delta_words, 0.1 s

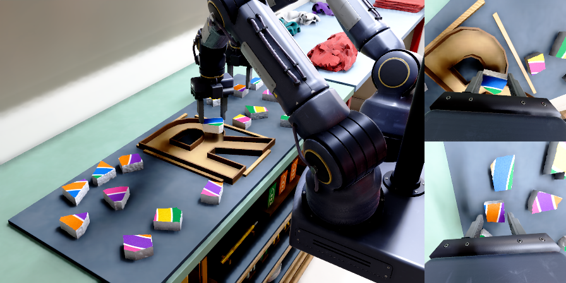R 88 619 1387, 0 100 0, 88 0 -47, 55. L -5 599 1108, 0 100 0, 95 0 32, 55. Base. Camera 675, 0 52 85, 100 1 0

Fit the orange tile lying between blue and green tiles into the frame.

R right 1 down 2 L down 3 close 4 B500500500
